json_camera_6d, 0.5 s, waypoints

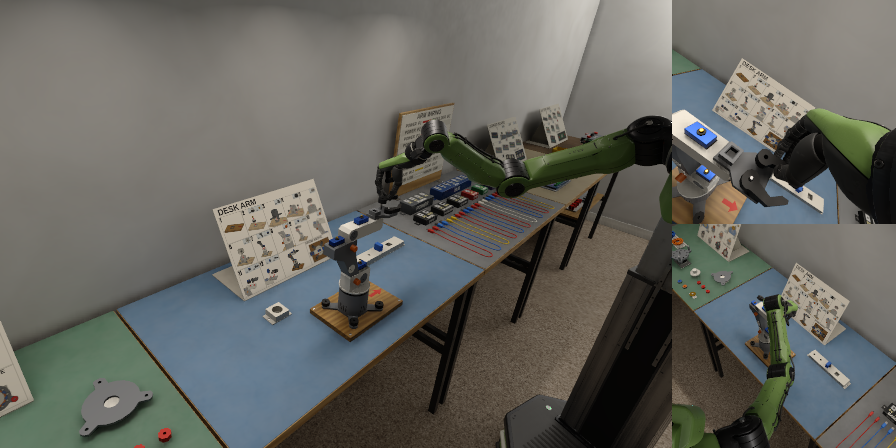R 146 -86 1197, -12 91 41, -76 -35 55, 7, tips 15 34 124, 24 56 126, 7 56 125, -10 43 56. Base. Camera 826, 6 -88 -46
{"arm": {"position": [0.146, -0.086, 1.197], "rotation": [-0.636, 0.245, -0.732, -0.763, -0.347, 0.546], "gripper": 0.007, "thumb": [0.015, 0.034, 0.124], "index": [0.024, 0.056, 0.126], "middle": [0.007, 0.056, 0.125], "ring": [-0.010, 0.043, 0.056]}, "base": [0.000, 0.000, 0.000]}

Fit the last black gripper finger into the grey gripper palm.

{"arm": {"position": [0.146, -0.082, 1.199], "rotation": [-0.631, 0.251, -0.734, -0.767, -0.345, 0.541], "gripper": 0.000, "thumb": [0.017, 0.051, 0.118], "index": [0.022, 0.047, 0.122], "middle": [0.005, 0.049, 0.121], "ring": [-0.010, 0.042, 0.056]}, "base": [-0.001, 0.000, 0.000]}
